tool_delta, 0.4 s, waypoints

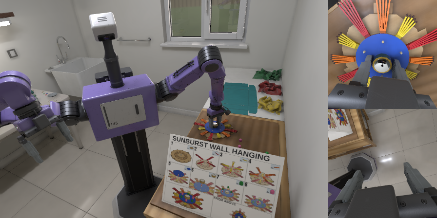R -380 386 449, 26 95 -16, -52 0 -85, 94. L 255 739 977, 0 100 0, 91 0 42, 48. Base. Camera 791, -5 52 85, 100 9 0

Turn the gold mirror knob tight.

R499501500500500500500 L501499499500500370500 B500500500
